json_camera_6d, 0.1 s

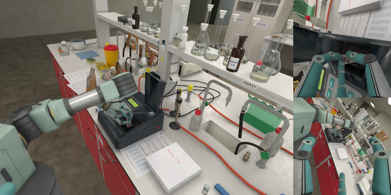R -208 188 240, 16 -27 95, 98 -4 -18, 142, tips 0 -82 147, 71 41 147, -71 41 147. L -100 122 1017, 70 51 49, -20 81 -55, 18, tips 0 20 146, 10 -6 143, -15 -11 146. Camera 1723, 5 -83 -56
{"right": {"position": [-0.208, 0.188, 0.240], "rotation": [-0.090, -0.961, -0.261, 0.983, -0.045, -0.175], "gripper": 0.142, "thumb": [0.000, -0.082, 0.147], "index": [0.071, 0.041, 0.147], "middle": [-0.071, 0.041, 0.147]}, "left": {"position": [-0.100, 0.122, 1.017], "rotation": [0.683, -0.291, -0.670, -0.200, 0.808, -0.555], "gripper": 0.018, "thumb": [0.000, 0.020, 0.146], "index": [0.010, -0.006, 0.143], "middle": [-0.015, -0.011, 0.146]}}

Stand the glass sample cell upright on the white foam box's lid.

{"right": {"position": [-0.208, 0.188, 0.239], "rotation": [-0.092, -0.961, -0.261, 0.983, -0.046, -0.176], "gripper": 0.142, "thumb": [0.000, -0.082, 0.147], "index": [0.071, 0.041, 0.147], "middle": [-0.071, 0.041, 0.147]}, "left": {"position": [-0.099, 0.098, 0.999], "rotation": [0.682, -0.291, -0.670, -0.200, 0.808, -0.554], "gripper": 0.003, "thumb": [0.000, 0.012, 0.143], "index": [0.008, -0.005, 0.142], "middle": [-0.008, -0.001, 0.142]}}
